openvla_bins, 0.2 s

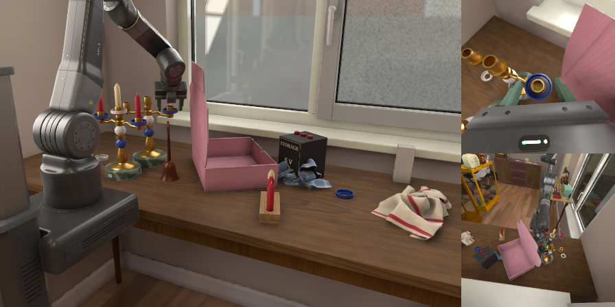R -227 -173 1442, -15 53 83, 98 -5 21, 67. Base. Camera 1373, 2 -95 -31

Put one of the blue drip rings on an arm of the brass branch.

128 128 128 128 128 128 171 128 128 128
